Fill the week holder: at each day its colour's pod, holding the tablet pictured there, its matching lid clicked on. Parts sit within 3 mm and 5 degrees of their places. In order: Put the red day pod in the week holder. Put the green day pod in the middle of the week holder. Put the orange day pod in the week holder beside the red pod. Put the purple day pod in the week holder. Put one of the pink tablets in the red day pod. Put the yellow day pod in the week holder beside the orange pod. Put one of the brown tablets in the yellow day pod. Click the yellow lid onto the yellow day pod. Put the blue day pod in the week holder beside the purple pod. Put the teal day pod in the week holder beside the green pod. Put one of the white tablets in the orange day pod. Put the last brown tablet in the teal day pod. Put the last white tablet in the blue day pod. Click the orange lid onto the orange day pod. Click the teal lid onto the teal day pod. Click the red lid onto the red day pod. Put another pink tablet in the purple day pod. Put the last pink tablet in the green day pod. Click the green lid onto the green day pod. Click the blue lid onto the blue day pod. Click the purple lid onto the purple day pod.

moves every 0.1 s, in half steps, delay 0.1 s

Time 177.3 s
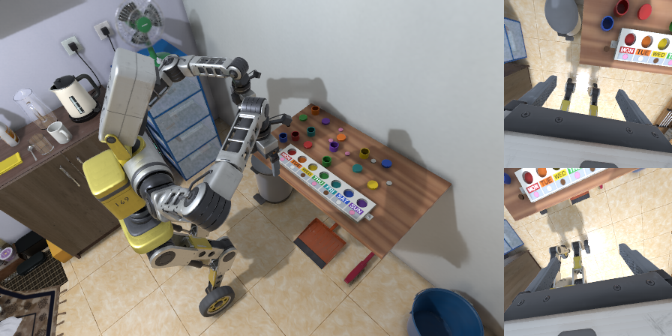C551 R480684402500600500555500417110e453636336 L462707485500600500555500417110e396661513

hold
B500500497
B501500491
B503500482
B505500473
L502500498 B506500464
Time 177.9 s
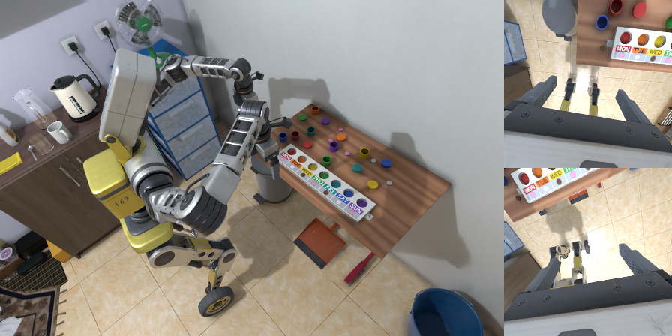C551 R480684397500600500551500414110e450636332 L467707480500600500551500414110e402661512

R500500498 B507500455
B509499448
B510499441
B511499435
R500500498 B511500430
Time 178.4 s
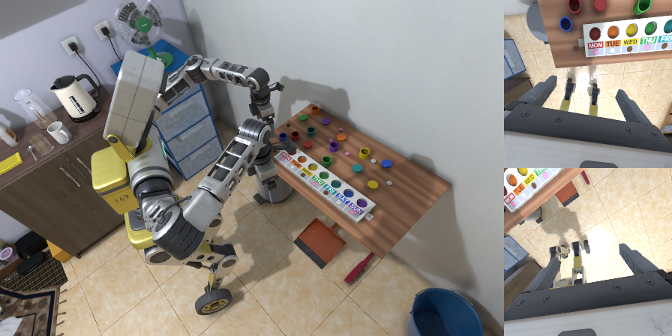C551 R479684375500600500532500405110e436636318 L483707459500600500532500405110e427661504

L500500498 B512500426
B512499423
B513499421
B513499420
B513499420
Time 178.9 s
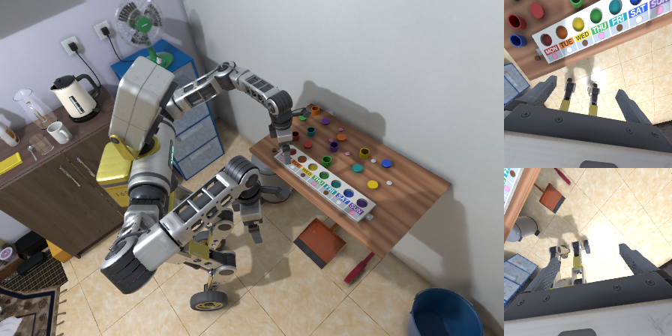C551 R470684346500600500503500400110e411636304 L498707425500600500503500400110e458661484

B513499421
B513499422
B512499426
B511499430
B510499435
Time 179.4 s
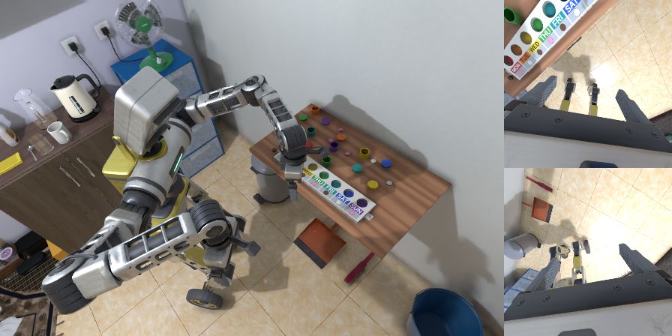C551 R453684321500600500474500403110e385636298 L503707389500600500474500403110e481661457

B509499441
B509500448
B508500455
R502500502 L502500502 B506500463
B504500472
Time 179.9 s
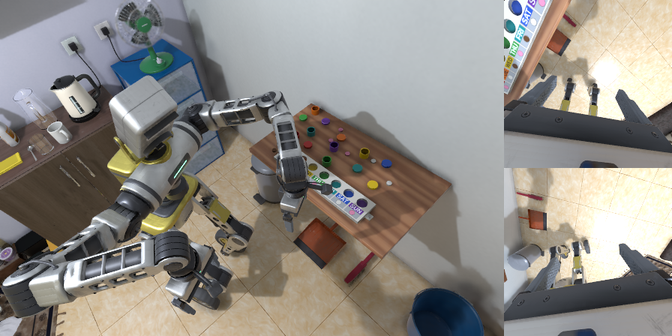C551 R439684308500600500457500410110e369636298 L500707366500600500457500410110e490661439

B503500481
L500500502 B502500490
R502500502 L502500502 B503500497
L500500502 B512500501
B525500501
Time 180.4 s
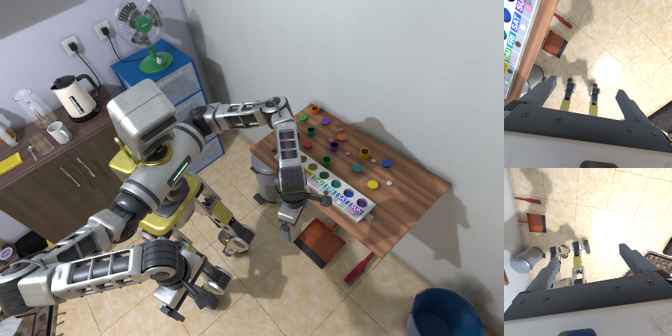C551 R436684305500600500453500412110e365636297 L500707360500600500453500412110e495661431

B538500500
B548500500
B555500500
B560500500
B563500500
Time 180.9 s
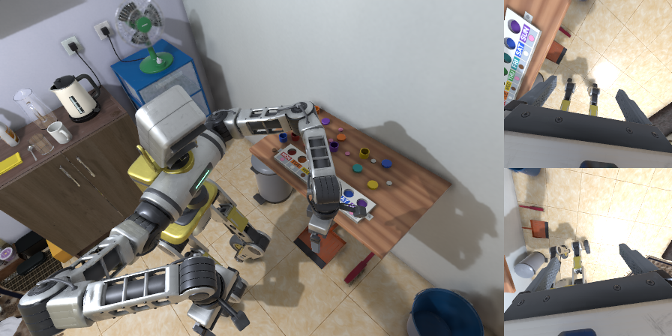C551 R460684293500600500453500412110e389636285 L524707348500600500453500412110e518661419

B562500500
B558500500
B551500500
B542500500
B532500500
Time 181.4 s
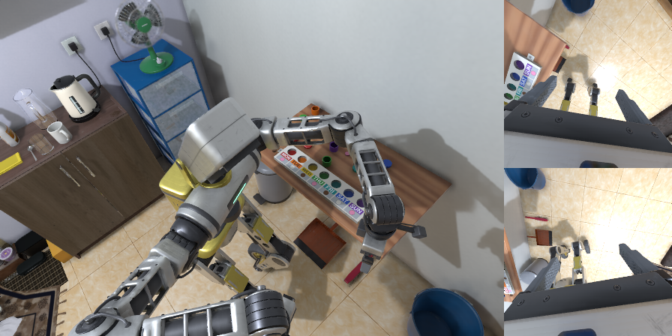C551 R488684278500600500453500412110e416635271 L551707333500600500453500412110e545661405

B520500500
B507500501
B500500505
B500500513
B503500522
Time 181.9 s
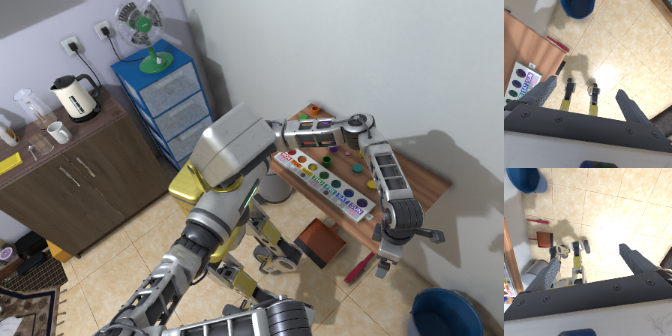C551 R493684277500600500454500411110e422635268 L556707333500600500455500411110e549661404

L504502500 B505500530
R502500500 L502500502 B507500538
B508500546
B509500553
B509501559
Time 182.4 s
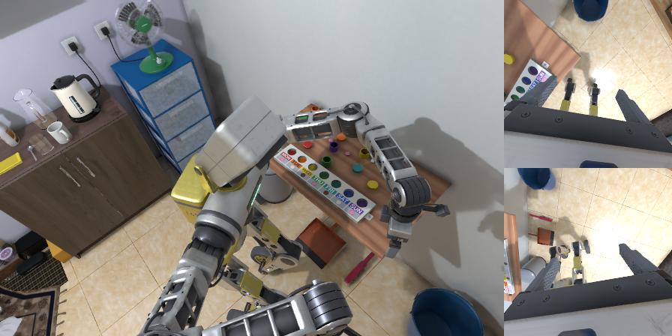C551 R510684283500600500467500406110e438635265 L565707347500600500467500406110e548661415

R500500502 L500500502 B510501564
B511501569
B511500574
R502500500 B511501577
B512501579
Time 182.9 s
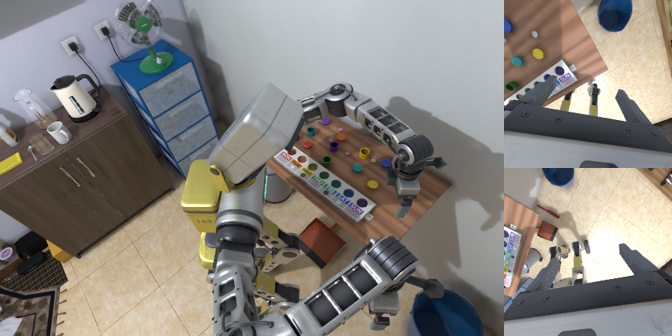C551 R539684302500600500492500400110e473635265 L575707378500600500493500400110e542661438

L500500502 B512501580
B512501581
B512501581
B512501579
B512501577
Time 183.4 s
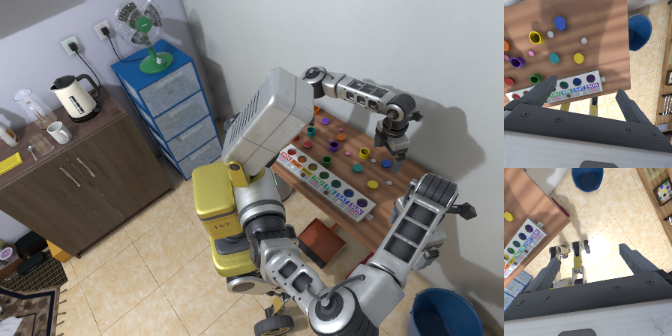C551 R568684336500600500526500403110e521635282 L576707420500600500526500404110e523661468

B511500573
B511500569
B510501564
B509501559
L500500500 B508500553
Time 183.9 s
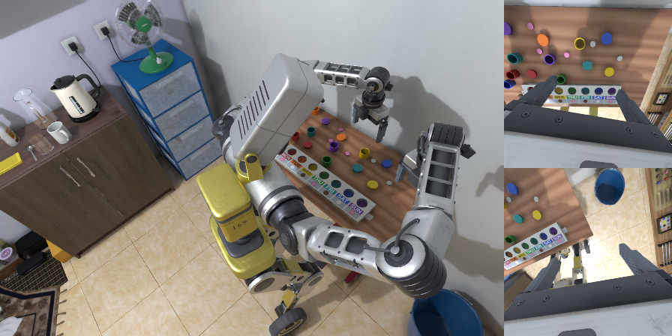C551 R581684367500600500550500413110e549635303 L568707451500600500550500413110e504661483

B507500545
R500500498 L502500498 B505500537
R500500498 B504500530
L500500498 B503500522
B502500513
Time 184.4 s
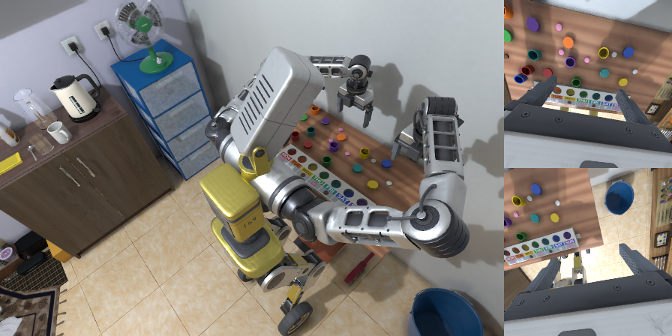C551 R584684384500600500561500421110e562635316 L560707465500600500561500421110e492661489

R500500498 L502500498
hold
hold
hold
hold
hold
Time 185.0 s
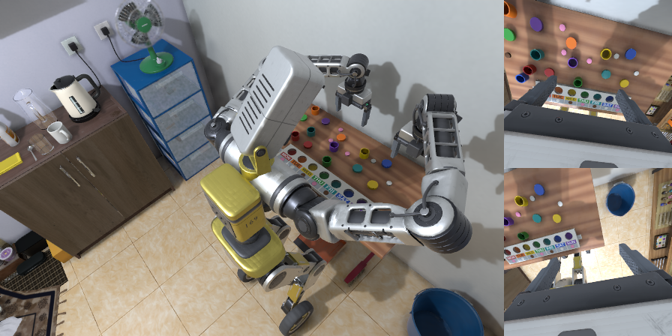C551 R584684385500600500562500421110e562635317 L560707466500600500562500422110e492661489

R504502494500502500500
R509502487500506498500
R516504477500508498500e493506482
R520508468502510498500e490508475
R523510462502514498500e490512469
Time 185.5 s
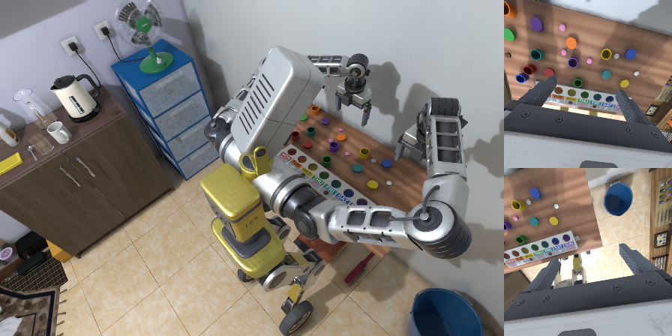C551 R587685380501600501557500418110e561637313 L560707466500600500562500422110e492661489

R527514454502518498500e490518467
R528520448502518498500e487524461
R528526444502518498500e487528459
R526532442502520500500e487532459
R522540442502520502500e489540459
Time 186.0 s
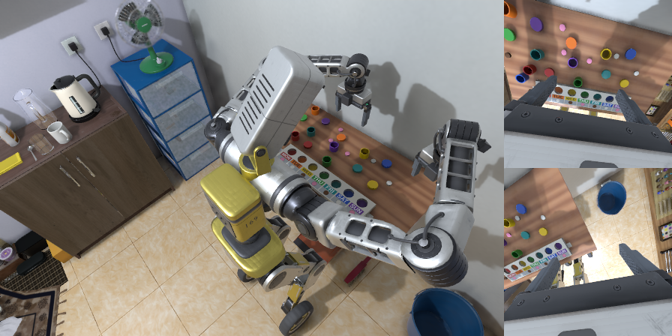C551 R595691366503600503542501409110e558644302 L560707466500600500562500422110e492661489

R518548445502520502500e491546459
R514556451504518504500e493552462
R509564459504514506500e496558466
R504570470502510506500e500560474
R499572482502508506500e505562482
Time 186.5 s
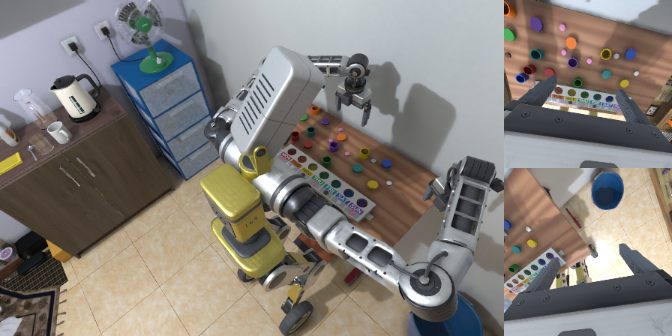C551 R598708354499600506528506404110e556659292 L560707466500600500562500422110e492661489

R496574496503504508500e509566487
R491576509503500508500e514568495
R485574521502496506500e518566503
R482570533502492506500
R481564541500488504500
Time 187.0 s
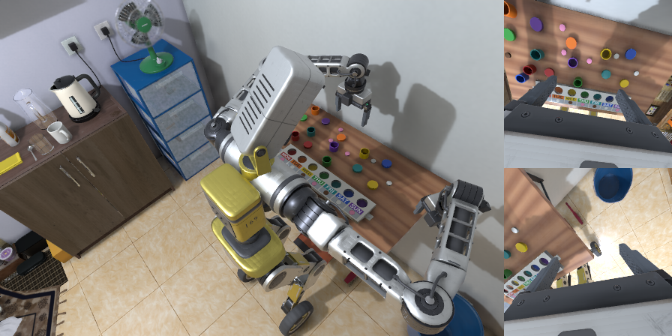C551 R595728357493599509528511405110e560677292 L560707466500600500562500422110e492661489

R479560548498486502500e530552526 Le498500500
R478550552498484500500e530546530
R480540554498482498500e530532532
R480538550498482498500e529528536
R482530549498482496500e529520538
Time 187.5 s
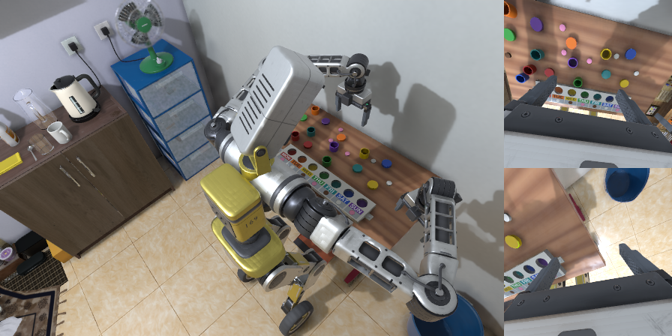C551 R590741371492599506543509410110e569688301 L560707466500600500562500422110e492661489

R479526546498482494500e527512538
R483518539498482494500e522508532
R486514533496484494500e520508531
R490512529495486492500e518504529
R492510525498488494500e514502523
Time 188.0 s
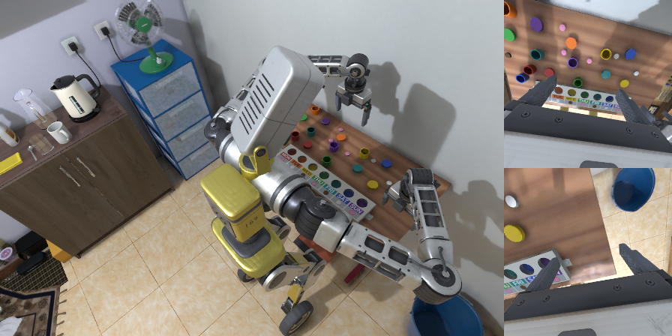C551 R586746382497600501557503418110e575691310 L560707466500600500562500421110e492661489

R491506519498490496500e511500519
R495504512498494496500e509496513
R499502508500496496500
hold
hold
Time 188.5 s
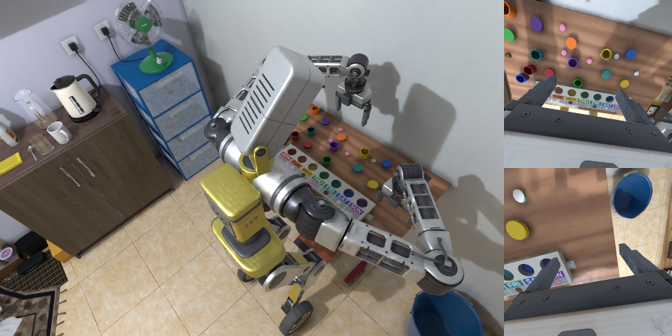C551 R584747385500600500562500421110e577690313 L560707466500600500562500422110e492661489

R498500502500500502460 L498500500500500500460
R493496511500500502460 L488504507500500500460
R485492521500500500460 L477510516500500500460
R473492540500502500476 L460520527500498500473
R462496559500504500500 L444526534500496500500
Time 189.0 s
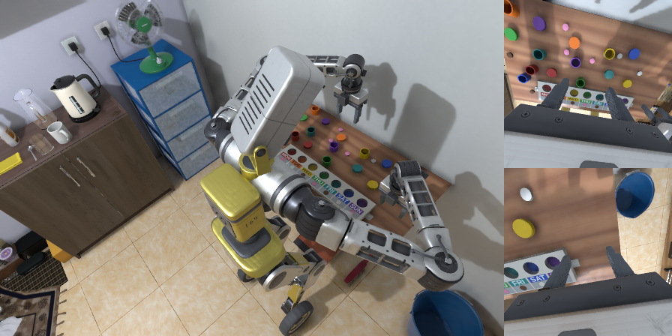C551 R581746390500600500561500421050e579692318 L555709469500600500562500422050e487662493

R453498574500504500500 L433534543
R450498580500504500500 L425538548500496500500
R448498582500504500500 L423542550
R446500582500504500500 L423544550500496502500
R446500584 L425548548498496502500
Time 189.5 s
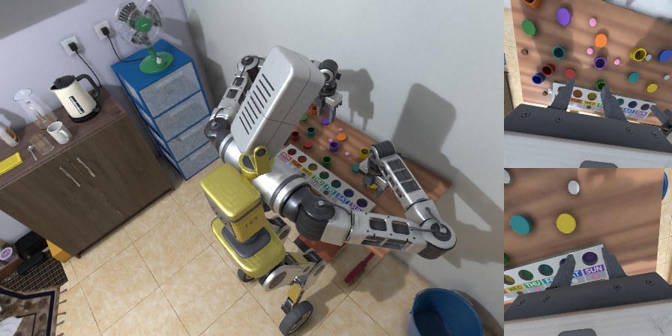C551 R567746411500600500558500419050e584697342 L535720482500600500565500424050e467668505

R446500584500504500500 L425550546498496500500
R446500582 L429554545500496500500e421522518
R446500582502504500500 L433558543500496500500
R446500584502504500500 L439568539500496500500
R446500584500504500500 L444574534500496502500
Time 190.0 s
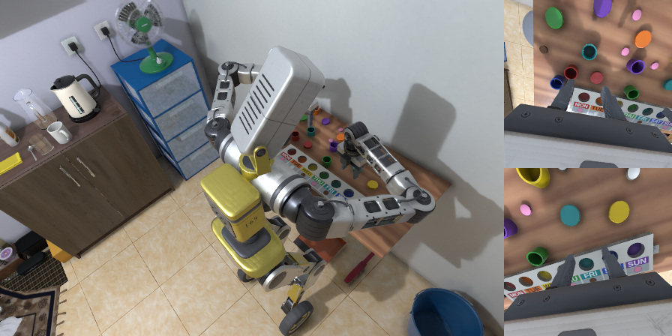C551 R553746435500600500555500417050e581700369 L516736494500600500568499427050e445676510

R446500584 L460570525500496502500
R450502580502504500500 L477560516
R457510567 L488542507502498500500
R466518553502502502500 L496526502
R478520532500502502500
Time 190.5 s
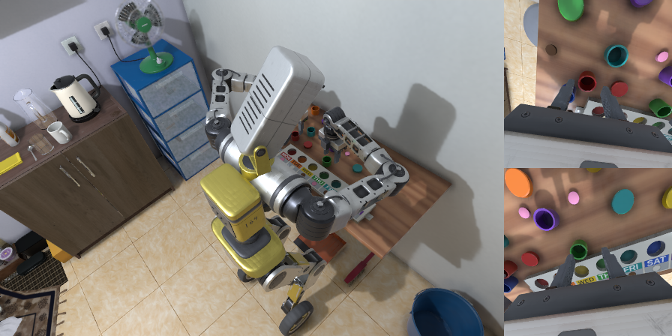C551 R540748454499600500553500415050e571700390 L509750498500600500570500428050e440681510

R491516513500502500500
R498510504 L500500500
hold
hold
hold
R498518498 L498518498
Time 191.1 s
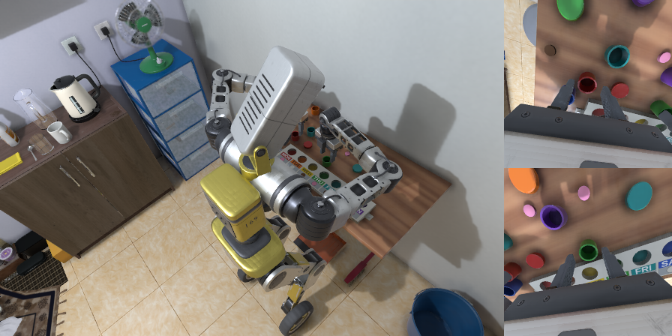C551 R539750456500600500552500415050e569701391 L510750498500600500570500428050e440681510

R496536498 L496534496
R498534498 L496534498498500500500
R500522498 L498524500
R502512500 L500512500
hold
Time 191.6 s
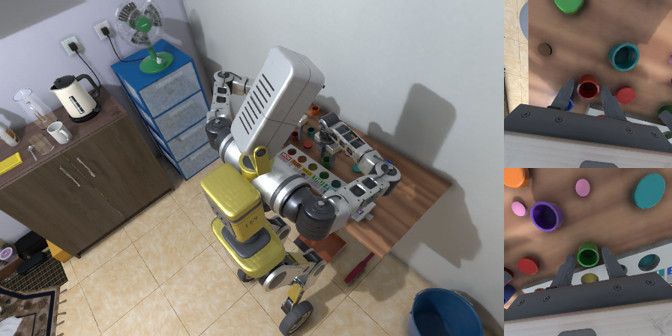C551 R538757456499600500552500415050e569704391 L509757497500600500570500428050e440684510

hold
hold
R498500500500500500484 L500500500500500500484
hold
hold
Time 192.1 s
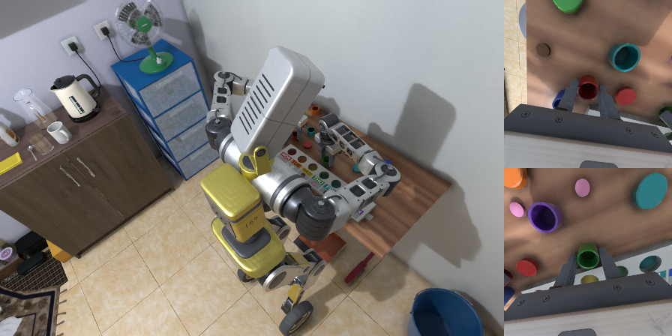C551 R538757456500600500552500414037e569704391 L509757497500600500570500428037e440684510

hold
R500494500 L500494500
R500484500 L500482500
R500466498e502492502 L500462498e494480500
R500450494e508476501 L499444492e492472501
R497442482 L494438472
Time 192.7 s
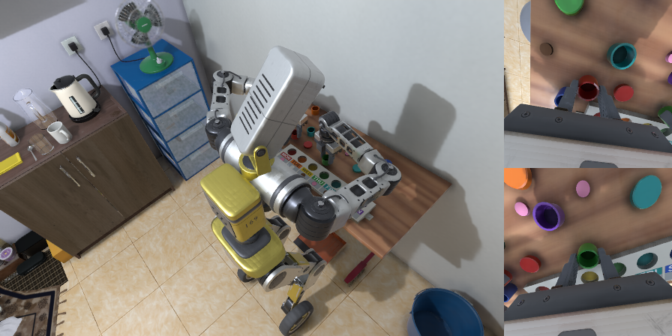C551 R538754456500600500552500415037e569703391 L509753497500600500570500428037e440682510

R489442463 L486446447
R484462443 L481466427
R481490431500500500500 L480492415
R481518437e521502462 L482518423
R487538457e514502473 L488538445
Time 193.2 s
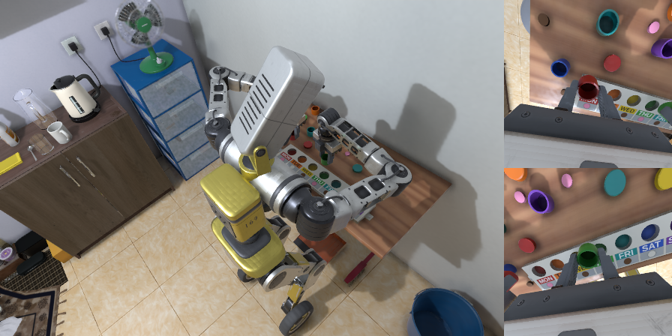C551 R534743442500600501552501415037e576699383 L505743480500600500570500428037e440679510

R492538478e505508486 L492540471
R497528492e501510492 L497530488
R500516498 L500516496
hold
L500502500
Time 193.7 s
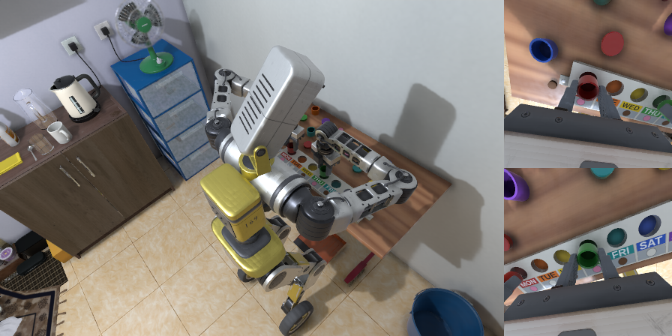C551 R533750438500600500552500415037e576700380 L503750474500600500570500428037e442681510

hold
hold
R500506502 L500508502
R502514502 L500516502
R502520500 L500518500
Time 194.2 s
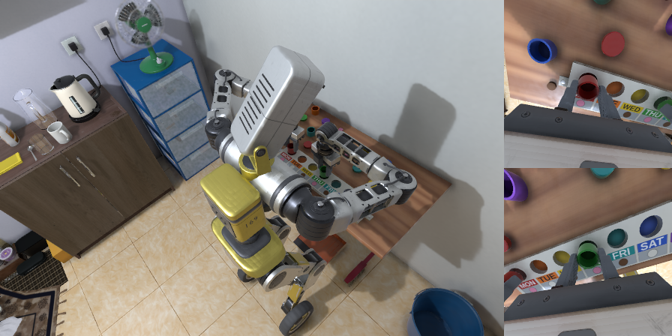C551 R533752438500600500552500415037e576701380 L503752474500600500570500428037e442682510

R500520500 L500518500
R500518500 L500518500
R500516500 L500516500
L500510500
R500502500
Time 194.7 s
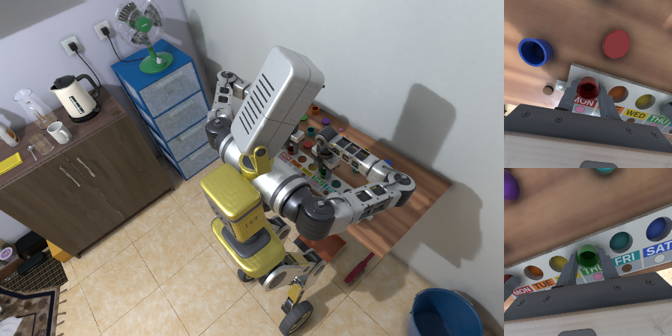C551 R533756438500600500552500415037e576703380 L503756474500600500570500428037e443684510

L500502500
hold
R500500500500500500513 L500502500500500500513
hold
hold
hold
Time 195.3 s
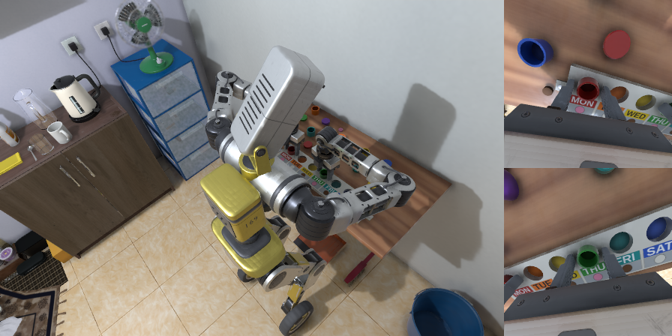C551 R533756438500600500552500415050e576703380 L503756474500600500570500428050e443684510

R500498500 L500498500
R500488500 L500486500
R500476502 L502470504502498498500
R505462514 L509456517502496498500
R512454527500498500500 L519452535502494498500
R522464553 L533466562502492498500
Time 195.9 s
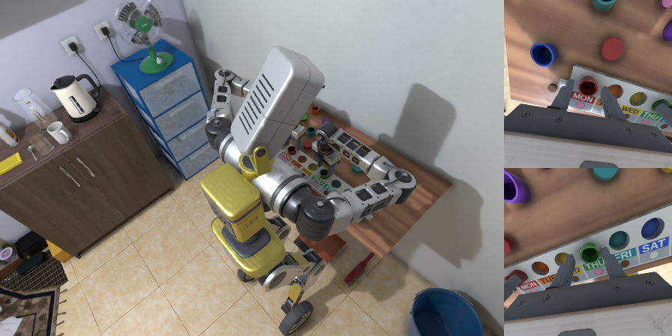C551 R535748441500600500552500415050e576699382 L505748478501600501572500430050e441681510

R529480572500498500500 L544484583502492498500e506486500
R534492582500496500500 L549494593504492498500
R536496584 L549498593504492498500
R536500586 L549500593504494498500
R536504584502498498500 L549502593504494498500
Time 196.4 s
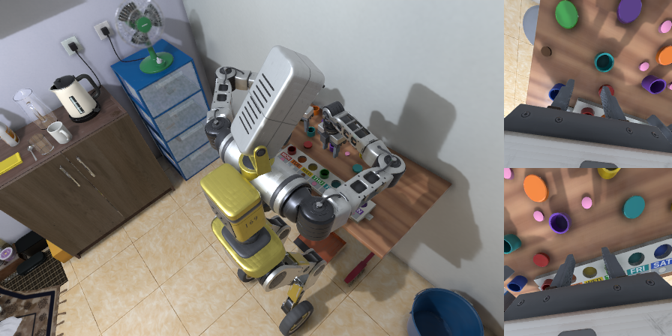C551 R544746463499600500554500416050e569694395 L518745502503600503577500436050e446679510

R531512570 L549502593504492498500
R524518552 L549500593504492496500
R514520533502498500500 L551500593504492496500
R505518516 L549504591504492498500
L542512577504494498500
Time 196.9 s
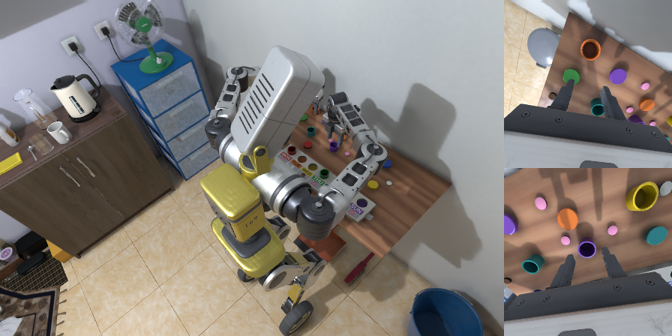C551 R549750475500600500555501417050e560693404 L532746527505600506581500442050e459681508

R500504500 L532516560504494498500
L519518537504496498500
L509520515504496500500
hold
L502504502
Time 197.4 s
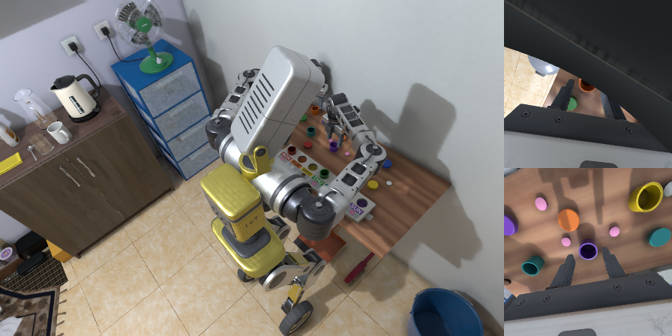C551 R549750475500600501555501417050e560694403 L536750536505600508584500445050e467684506

hold
hold
R500518500 L500520498
R500536500 L500536500
R500536500 L500536500
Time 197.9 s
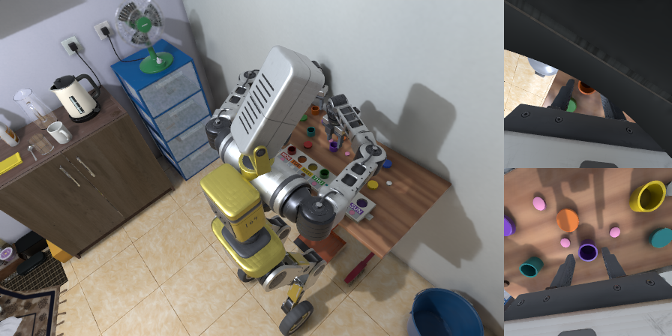C551 R549754475500600501555501417050e560696403 L536754536505600508584500445050e468686506

R500524500 L502524500
R500512500
L500504500
hold
R500500500
R500500500498500500484 L500498500500500500484
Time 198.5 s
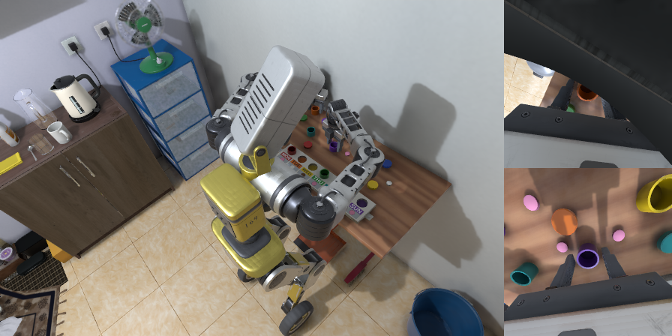C551 R549757475500600501555501417050e559697403 L536757537505599509584500445050e468688505

hold
hold
L500500500
R500498500 L500498500
R500486500500500500497 L500486500
R500470500 L500470498
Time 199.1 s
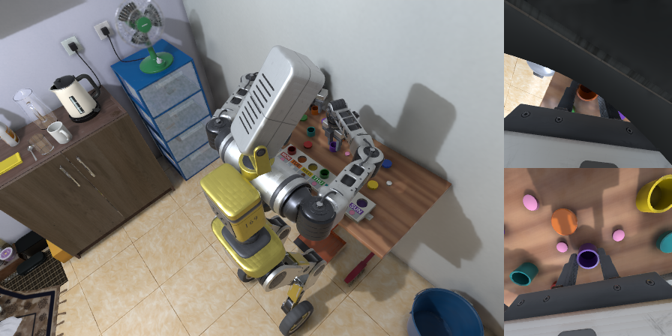C551 R549756475500600500555500417037e559696404 L536756537505599509584500445037e468687506

R501450492 L497448490e488470507
R504436478 L492436476e477460510
R510440449 L482442447
R514456423 L474460418
R519478406500500500500 L469480402
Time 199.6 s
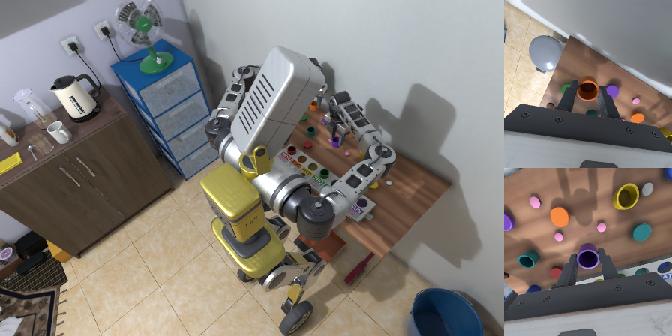C551 R551742465500600500555500417037e569691395 L533742525506599509584500445037e459679508

R521494398e556512416 L469494398498500500500
R519502396e549516408 L468500396
R519502398e542512409 L468502396
R521502398 L468502396
R521502396 L468502396
